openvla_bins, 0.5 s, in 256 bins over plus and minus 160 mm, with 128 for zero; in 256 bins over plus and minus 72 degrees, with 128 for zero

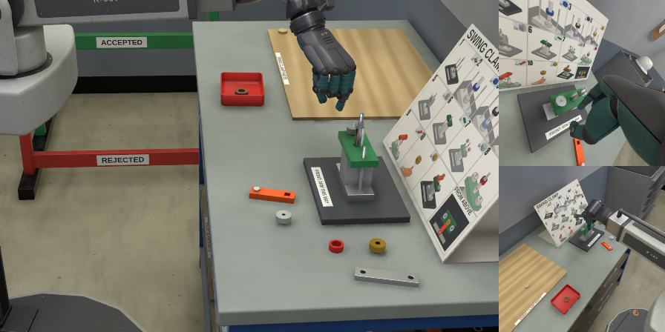R 153 -119 1468, -3 87 50, 66 39 -64, 12, tips 15 23 121, 16 64 122, 6 36 85, -8 31 77, -18 32 69. Camera 1661, 3 -86 -50

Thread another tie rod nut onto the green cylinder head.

104 182 94 130 69 94 12 129 149 124 130 111 126 128 127 125 128 127 126 129 128 126
